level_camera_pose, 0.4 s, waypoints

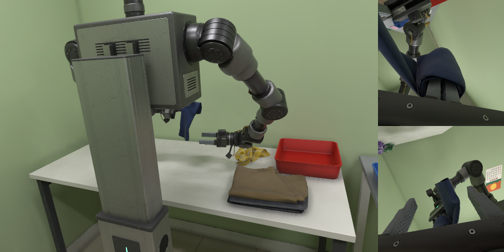R 33 458 1240, -98 -5 17, -17 0 -98, 90. L -21 306 1280, 98 5 -17, 17 -59 79, 4. Base. Camera 636, -2 30 95, 100 8 0
R508614560402495517483500402090 L495577570598505483517441579004 B500500500

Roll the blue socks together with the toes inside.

R505613560 L495576570598505483517441579000
